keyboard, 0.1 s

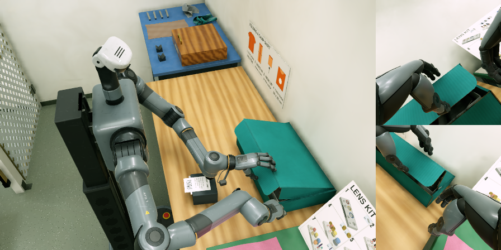R 238 1102 631, -7 98 19, 89 -3 46, 58, tips 16 10 124, 27 84 125, 6 84 125, -16 84 121. L 253 1039 790, 70 71 1, -71 70 -1, 74, tips 17 -1 123, 28 -92 124, 6 -92 124, -17 -92 121. Base. Camera 1214, -4 69 72, 100 6 0

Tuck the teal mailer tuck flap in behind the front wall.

L> d4 f3 w1 x2
